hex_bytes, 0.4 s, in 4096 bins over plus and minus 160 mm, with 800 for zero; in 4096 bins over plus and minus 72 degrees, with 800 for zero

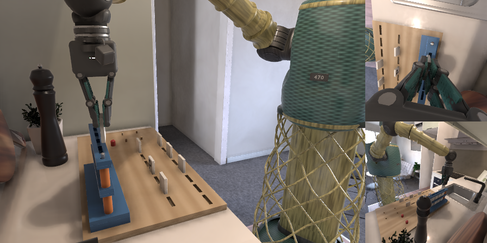R -167 142 494, 1 100 0, -96 1 -27, 7. Base. Camera 381, 0 30 95, 100 0 0

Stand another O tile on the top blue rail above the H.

80085A8858097FB765FFF800800800
